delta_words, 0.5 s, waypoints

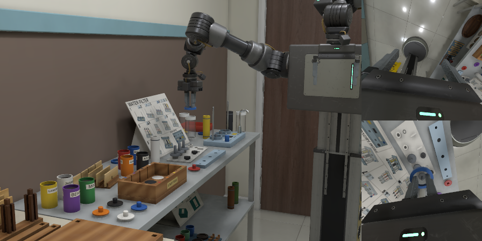R 44 286 2049, 1 100 0, 84 0 -55, 20. L 499 121 1431, 0 100 0, -96 0 28, 110. Base. Camera 528, 0 17 99, 100 0 0

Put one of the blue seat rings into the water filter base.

R right 1 up 1 away 1 tipaway 0 open 3 L right 1 away 1 tipaway 0 B364508427
